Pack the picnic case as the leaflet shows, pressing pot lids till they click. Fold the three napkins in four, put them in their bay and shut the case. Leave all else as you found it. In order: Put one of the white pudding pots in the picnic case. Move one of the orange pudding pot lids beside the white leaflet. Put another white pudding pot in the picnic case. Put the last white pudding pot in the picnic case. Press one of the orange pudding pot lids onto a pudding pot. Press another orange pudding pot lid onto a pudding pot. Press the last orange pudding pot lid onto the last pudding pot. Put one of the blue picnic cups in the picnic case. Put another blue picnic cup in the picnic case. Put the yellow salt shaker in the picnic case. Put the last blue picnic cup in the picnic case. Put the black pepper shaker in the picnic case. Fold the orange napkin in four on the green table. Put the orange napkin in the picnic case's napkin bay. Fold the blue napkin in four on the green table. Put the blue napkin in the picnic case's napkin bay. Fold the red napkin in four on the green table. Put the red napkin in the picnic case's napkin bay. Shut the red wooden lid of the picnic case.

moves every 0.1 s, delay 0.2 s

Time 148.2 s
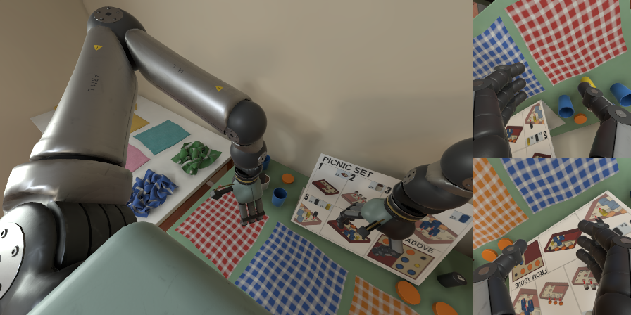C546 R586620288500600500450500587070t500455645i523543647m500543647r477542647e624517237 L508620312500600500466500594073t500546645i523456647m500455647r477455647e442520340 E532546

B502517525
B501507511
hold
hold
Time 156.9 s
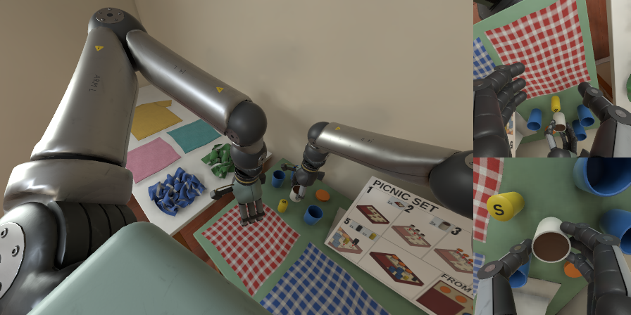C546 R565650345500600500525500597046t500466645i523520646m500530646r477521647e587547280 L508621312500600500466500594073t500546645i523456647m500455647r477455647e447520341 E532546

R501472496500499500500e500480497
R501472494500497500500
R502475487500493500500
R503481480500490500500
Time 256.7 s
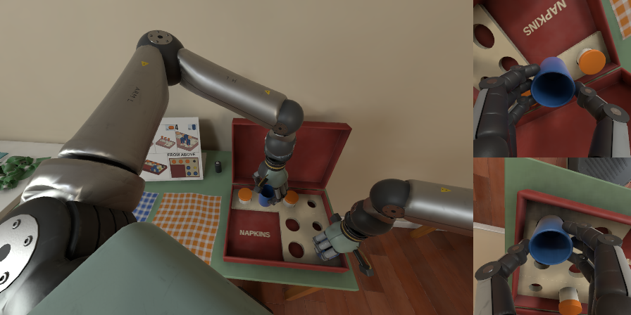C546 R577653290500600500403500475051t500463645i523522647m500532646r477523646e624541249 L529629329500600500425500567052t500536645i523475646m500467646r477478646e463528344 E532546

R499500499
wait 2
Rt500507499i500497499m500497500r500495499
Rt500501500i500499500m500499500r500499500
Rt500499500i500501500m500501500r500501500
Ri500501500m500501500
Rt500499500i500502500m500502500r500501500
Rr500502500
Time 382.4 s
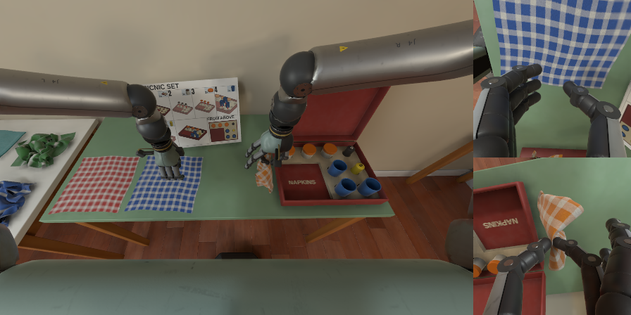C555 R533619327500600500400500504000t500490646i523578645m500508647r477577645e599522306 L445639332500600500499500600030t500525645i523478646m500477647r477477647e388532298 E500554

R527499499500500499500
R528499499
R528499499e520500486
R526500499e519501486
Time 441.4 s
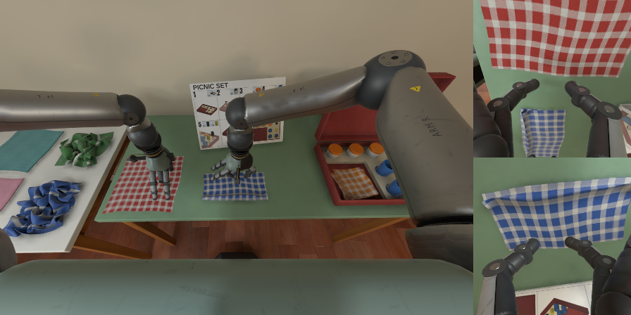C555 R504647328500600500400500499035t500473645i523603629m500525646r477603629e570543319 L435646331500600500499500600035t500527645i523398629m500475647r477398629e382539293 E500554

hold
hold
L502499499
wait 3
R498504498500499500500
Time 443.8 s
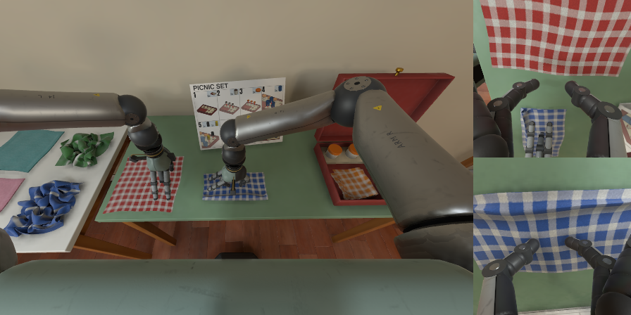C555 R499663327501600501400501494035t500473645i523603629m500525646r477603629e563555320 L435647332500600500499500600035t500527645i523398629m500475647r477398629e382540294 E500554

hold
Rt500505500m500496500
Rt500505500m500496500
Rt500505500
Rt500505500m500496500
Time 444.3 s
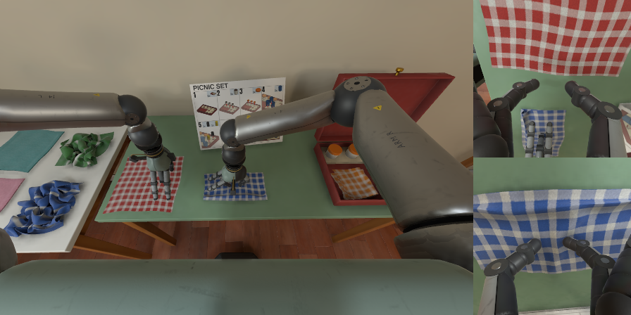C555 R499663327501600501400501494027t500477645i523603629m500522646r477603629e563555320 L435646332500600500499500600035t500527645i523398629m500475647r477398629e382540294 E500554

Rt500504500m500496500
Rt500504500
Rt500504500m500496500
Rt500504500m500496500
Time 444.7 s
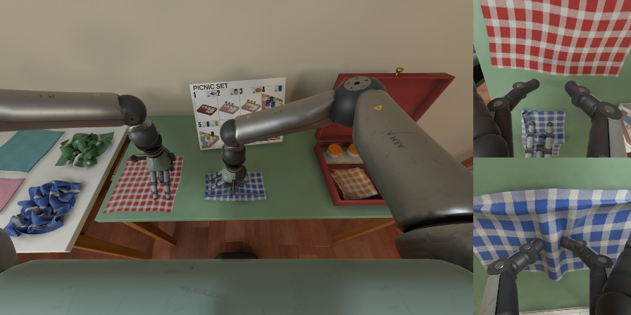C555 R499663327501600501400501494019t500481645i523603629m500518646r477603629e563555320 L435646332500600500499500600035t500527645i523398629m500475647r477398629e382540294 E500554

Rt500504501
Rt500504501m500496501
hold
Rt500504500m500496500
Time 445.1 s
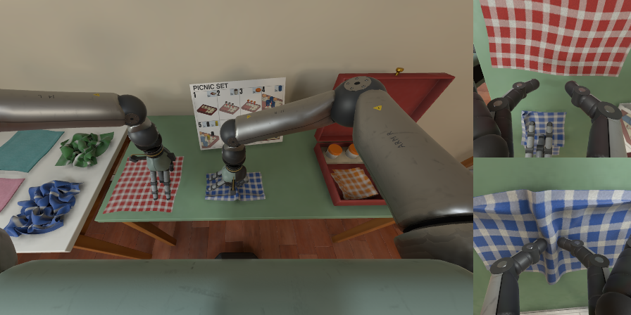C555 R499663327500600501400500494011t500485645i523603629m500514646r477603629e563555320 L435646332500600500499500600035t500527645i523398629m500475647r477398629e382539294 E500554

Rt500505500m500495500
Rt500505500m500495500
Rt500502500m500495500
Rt500499500m500495500
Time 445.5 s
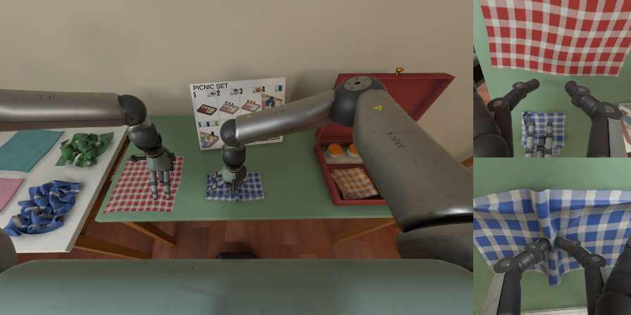C555 R499663327500600501400500494004t500489645i523603629m500510647r477603629e563555320 L435646332500600500499500600035t500527645i523398629m500475647r477398629e382539294 E500554

Rm500494500
Rm500494500
Rt500502500m500497499
Rt500506498i500498501m500493496r500499501
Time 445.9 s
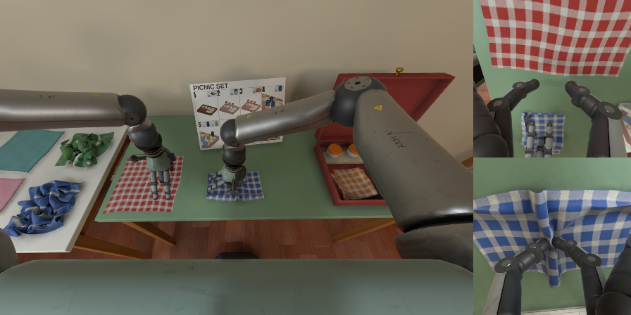C555 R499663327500600501400500494001t500488645i523603629m500506647r477603629e563555320 L435646332500600500499500600035t500527645i523398629m500475647r477398629e383540294 E500554

Rt500510497i500495504m500488494r500495504
Ri500494505r500492506
Ri500494505
Rt500508497i500494505r500494505
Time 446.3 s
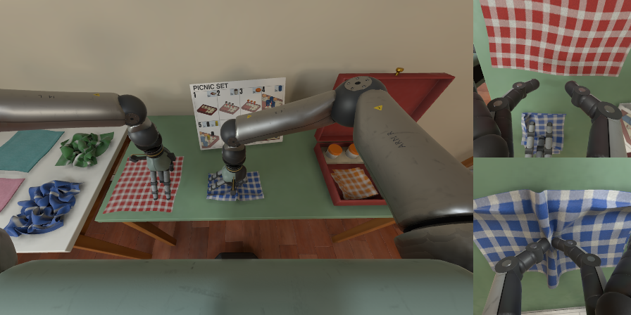C555 R499663327500600501400500494000t500489645i523599632m500506647r477598633e563555320 L435646332500600500499500600035t500527645i523398629m500475647r477398629e382539294 E500554

Ri500494505r500493504
Ri500493505r500493504
R502500498i500493504r500493504
R501495498i500496502r500493504
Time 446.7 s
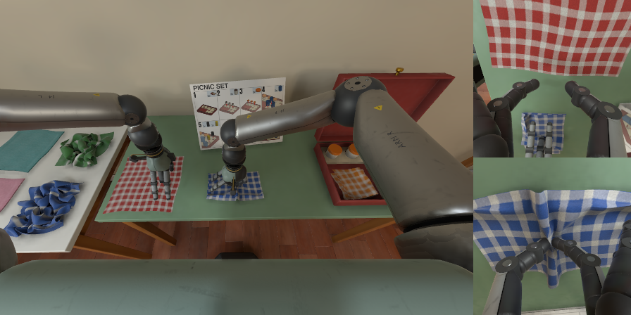C555 R499663327500600501400500494000t500489645i523592638m500506647r477589639e563555320 L435646332500600500499500600035t500527645i523398629m500475647r477398629e382539294 E500554

R501490499i500496502r500493504e501491500
R501485499i500494503r500493504
R501485499i500493504r500494503
R501485499i500494503
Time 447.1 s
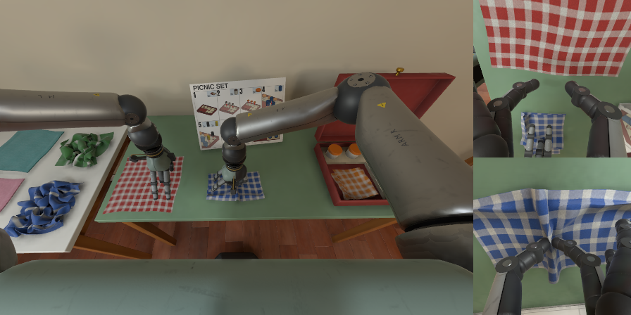C555 R499660326500600500400500494000t500489645i523586641m500506647r477582643e564552320 L435647331500600500499500600035t500527645i523398629m500475647r477398629e382539294 E500554

R501486499i500495502r500497501
R501486499
R500485499
R500485499
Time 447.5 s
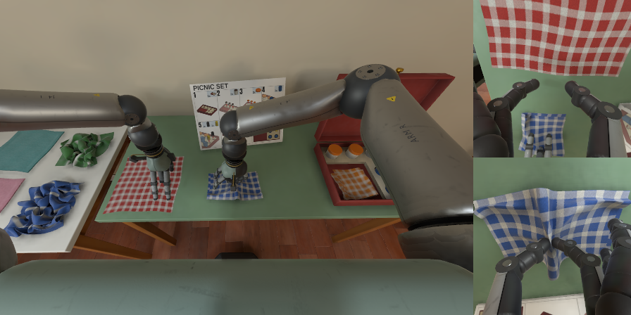C555 R499654326500600500400500494000t500489645i523578645m500506647r477578645e565548320 L435647331500600500499500600035t500527645i523398629m500475647r477398629e382540294 E500554

R501487499
R501488499
R501491499
hold
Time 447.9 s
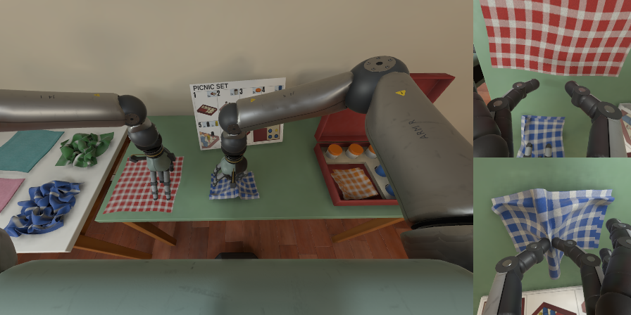C555 R499648327500600501400500494000t500489645i523578645m500506647r477577645e566545320 L435647331500600500499500600035t500527645i523398629m500475647r477398629e382540294 E500554

hold
R501499499
hold
R501496499
R501490499
R501485499
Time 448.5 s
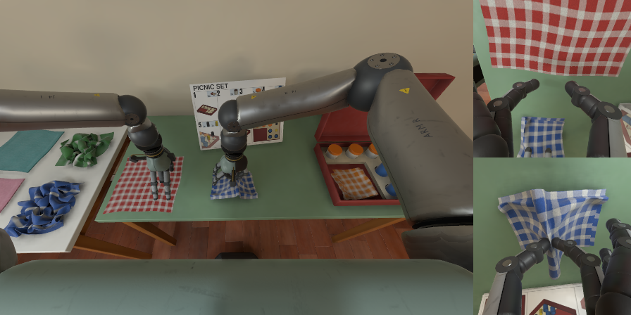C555 R499647326500600500400500494000t500489645i523578645m500506647r477577645e566544320 L435647331500600500499500600035t500527645i523398629m500475647r477398629e382540294 E500554

R501482499e499483498
R500482498500501500500e496476497
R500481498e498479497
R502482499e501485497
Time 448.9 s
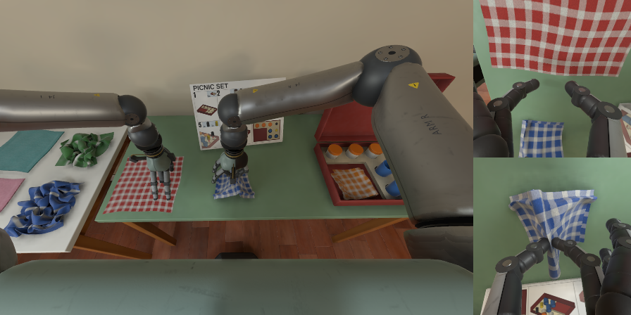C555 R499640327500600501400500494000t500489645i523578645m500506647r477577645e566536319 L435647331500600500499500600035t500527645i523398629m500475647r477398629e382539294 E500554

R505482500499501500500
R509484499
R513486500500501500500
R515489500500502500500
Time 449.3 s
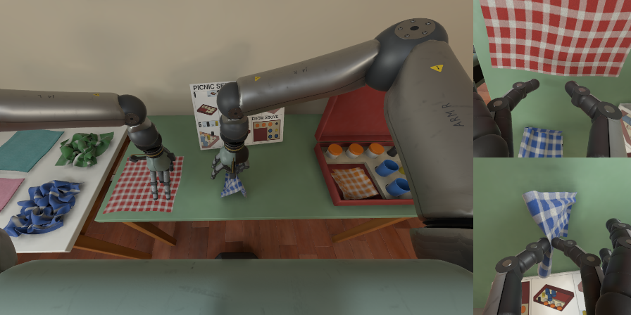C555 R501632327500600500400500496000t500489645i523578645m500506647r477577645e568530318 L435646331500600500499500600035t500527645i523398629m500475647r477398629e383539294 E500554

R516491500
R516494500500501500500
R515495500500501500500
R511496500500501500500
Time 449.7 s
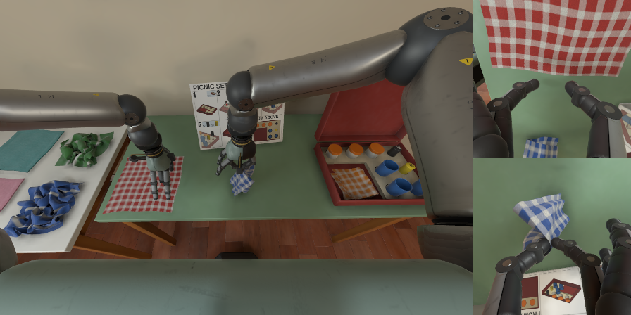C555 R507628327500600500400500497000t500489645i523578645m500506647r477577645e575528316 L435646331500600500499500600035t500527645i523398629m500475647r477398629e382539294 E500554

hold
hold
hold
hold
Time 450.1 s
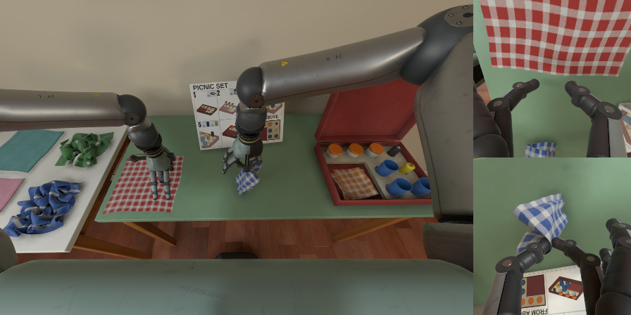C555 R510627327500600500400500499000t500489645i523578645m500506647r477577645e577528316 L435646331500600500499500600035t500527645i523398629m500475647r477398629e382539294 E500554

hold
hold
hold
hold
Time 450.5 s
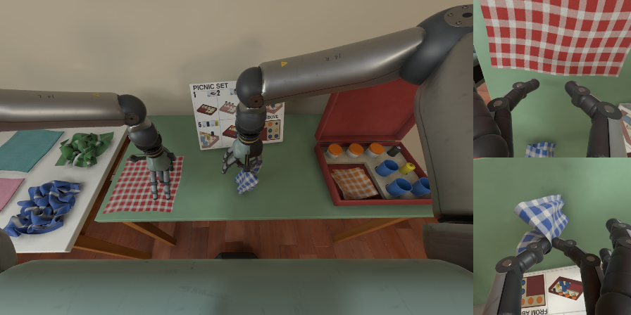C555 R510627327500600500400500499000t500489645i523578645m500506647r477577645e577528316 L435646331500600500499500600035t500527645i523398629m500475647r477398629e382539294 E500554

hold
hold
hold
hold
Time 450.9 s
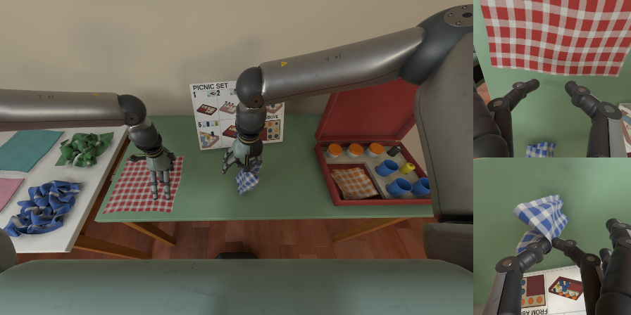C555 R510627327500600500400500499000t500489645i523578645m500506647r477577645e577528316 L435646331500600500499500600035t500527645i523398629m500475647r477398629e382539294 E500554

hold
hold
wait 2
R507502499501499500500
R513505499501498500500
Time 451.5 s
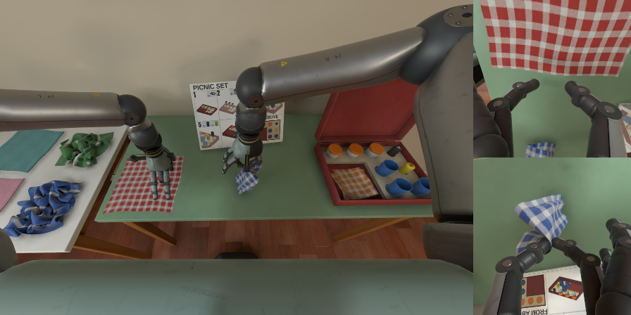C555 R510627327500600500400500499000t500489645i523578645m500506647r477577645e577528316 L435646331500600500499500600035t500527645i523398629m500475647r477398629e382539294 E500554

R517506499500497501500
R518507499500497501500
R519508499500497500500
R518508500500497499500e513500497
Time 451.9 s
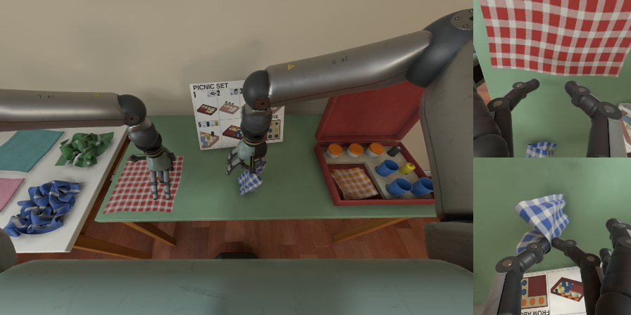C555 R515629327500600500400500495000t500489645i523578645m500506647r477577645e583529315 L435646331500600500499500600035t500527645i523398629m500475647r477398629e382539294 E500554

R518507500500497500500
R518507499500497500500
R519508499500497500500
R519508500
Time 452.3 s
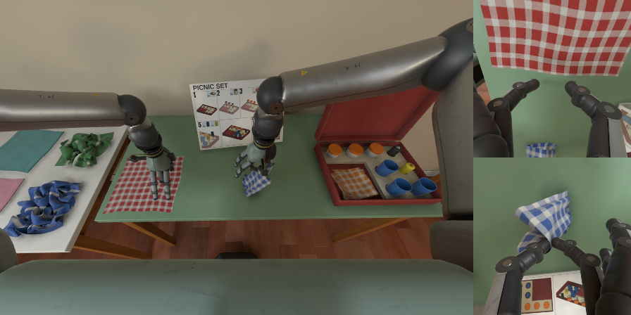C555 R523633328500600500400500491000t500489645i523578645m500506647r477577645e590530313 L435646331500600500499500600035t500527645i523398629m500475647r477398629e382539294 E500554

R519508499500498500500
R519507499
R519507499
R518507500500499500500
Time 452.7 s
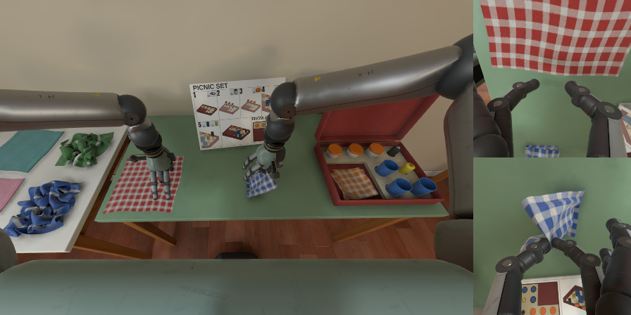C555 R531637328500600500401500487000t500489645i523578645m500506647r477577645e596533311 L435646331500600500499500600035t500527645i523398629m500475647r477398629e382539294 E500554

R518507500
R519507500
R519507499e511501494
R519506499501501499500
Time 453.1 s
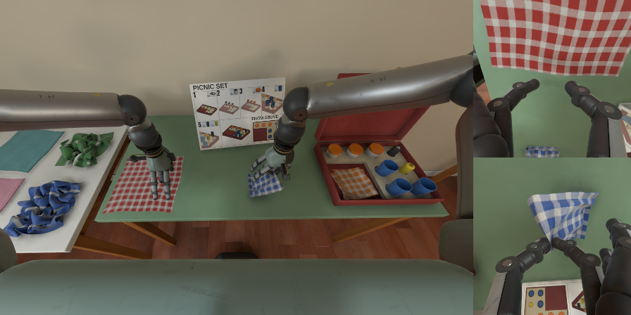C555 R539640328500600500401500486000t500489645i523578645m500506647r477577645e603535308 L435646331500600500499500600035t500527645i523398629m500475647r477398629e382539294 E500554

R519505499
R519505499500501500500
R519505499500502500500
R520505499500502500500
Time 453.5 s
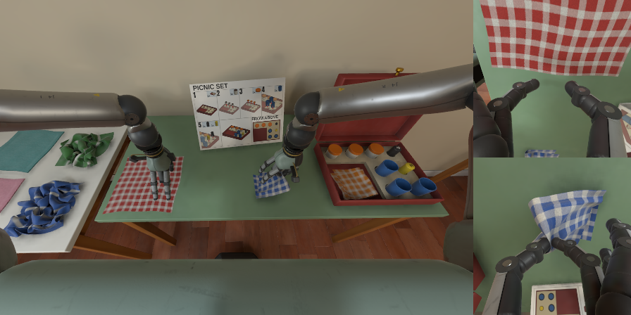C555 R547643328500600500401500487000t500489645i523578645m500506647r477577645e608536305 L435647331500600500499500600035t500527645i523398629m500475647r477398629e382540294 E500554

R520504499500502500500
R519504500500502500500
R519503500500502500500
R520503499
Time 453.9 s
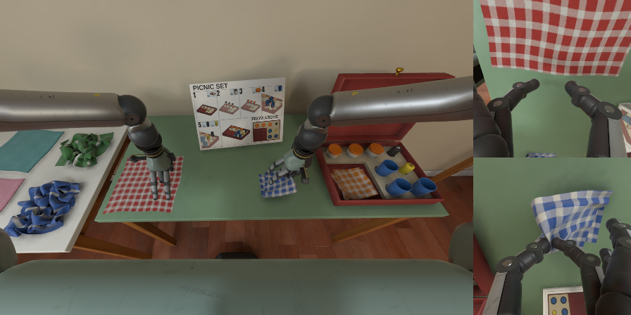C555 R555646329500600500401500490000t500489645i523578645m500506647r477577645e614538301 L435647331500600500499500600035t500527645i523398629m500475647r477398629e382540294 E500554

R520502499500502500500
R520501499
R520501499500502499500
R519501499e513508489
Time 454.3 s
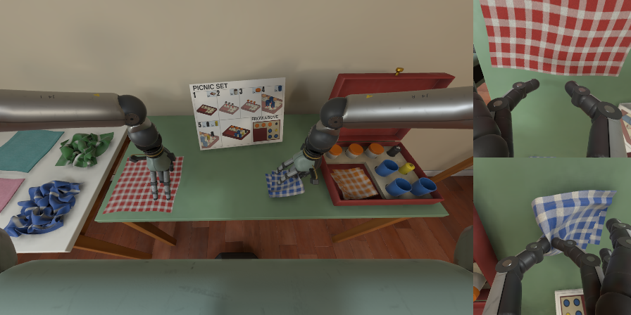C555 R564647329500600500400500493000t500489645i523578645m500506647r477577645e620539296 L435647331500600500499500600035t500527645i523398629m500475647r477398629e382540294 E500554

R516501499500502500500
R513501499
R507500499
hold
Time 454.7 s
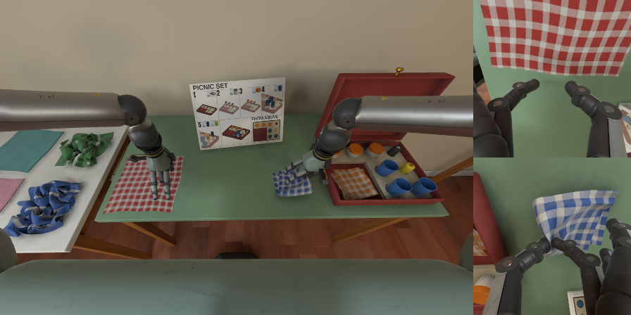C555 R571648329500600500400500495000t500489645i523578645m500506647r477577645e625541291 L435646332500600500499500600035t500527645i523398629m500475647r477398629e382539294 E500554

hold
hold
hold
hold
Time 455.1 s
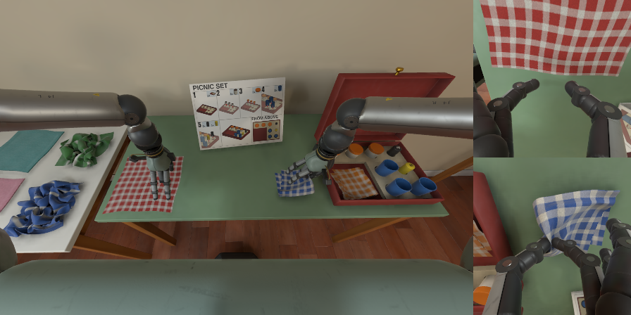C555 R572648329500600500400500495000t500489645i523578645m500506647r477577645e625541291 L435646332500600500499500600035t500527645i523398629m500475647r477398629e382539294 E500554

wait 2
R505496500
R510494499501500501500
R514493499501500502500
R515493499500499502500
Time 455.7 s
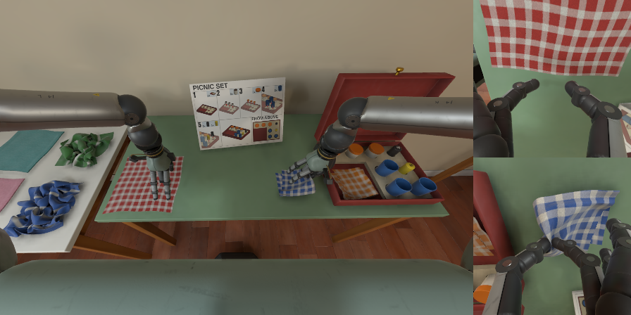C555 R575647329499600500400499495000t500489645i523578645m500506647r477577645e627541289 L435646331500600500499500600035t500527645i523398629m500475647r477398629e382539294 E500554

R515492499500499502500
R516492499500500502500
R516493499
R515493499500500501500
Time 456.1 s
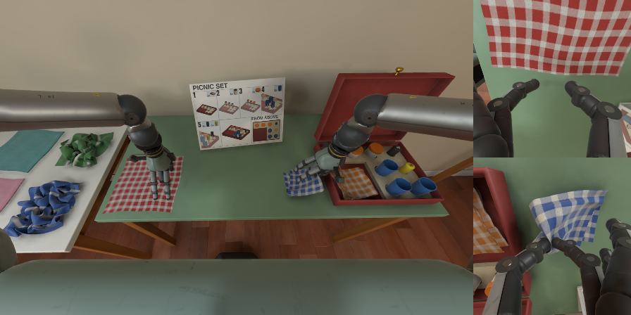C555 R581644329496600500400496495000t500489645i523578645m500506647r477577645e632541282 L435646332500600500499500600035t500527645i523398629m500475647r477398629e382539294 E500554

R515494500500499502500
R516495500500500502500
R516495499500500502500
R516496499500500502500
